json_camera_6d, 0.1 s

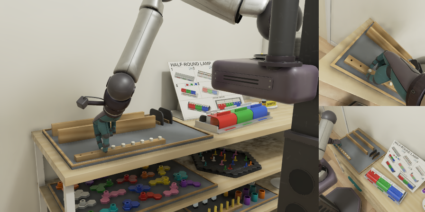R -180 129 930, -1 98 22, -54 -19 82, 10, tips 15 29 124, 15 65 126, 7 43 74, -10 40 66, -21 39 59. Base. Camera 369, 1 -98 -22
{"arm": {"position": [-0.180, 0.129, 0.930], "rotation": [-0.840, 0.115, -0.530, -0.543, -0.187, 0.819], "gripper": 0.010, "thumb": [0.015, 0.029, 0.124], "index": [0.015, 0.065, 0.126], "middle": [0.007, 0.043, 0.074], "ring": [-0.010, 0.040, 0.066], "little": [-0.021, 0.039, 0.059]}, "base": [0.000, 0.000, 0.000]}

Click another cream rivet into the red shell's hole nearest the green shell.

{"arm": {"position": [-0.180, 0.130, 0.930], "rotation": [-0.840, 0.114, -0.530, -0.543, -0.187, 0.819], "gripper": 0.008, "thumb": [0.015, 0.031, 0.124], "index": [0.015, 0.062, 0.126], "middle": [0.007, 0.043, 0.073], "ring": [-0.010, 0.040, 0.065], "little": [-0.021, 0.039, 0.059]}, "base": [0.000, 0.000, 0.000]}
